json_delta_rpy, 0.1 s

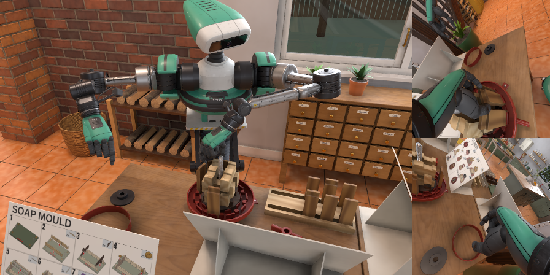R 506 -368 1052, 1 0 -100, 86 51 1, 28, tips 15 17 124, 15 77 125, 6 43 74, -10 40 66, -21 39 60. L 408 -34 959, 8 2 -100, -27 96 -1, 29, tips 15 -16 124, 14 -76 125, 7 -45 63, -10 -43 56, -22 -42 51. Base. Camera 1321 -72 1598, -86 2 -51, 3 100 -2

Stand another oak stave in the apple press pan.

{"right": {"grip": 0.30}, "left": {"position": {"x": -0.9, "y": -0.4, "z": 5.8}, "grip": 0.31}}
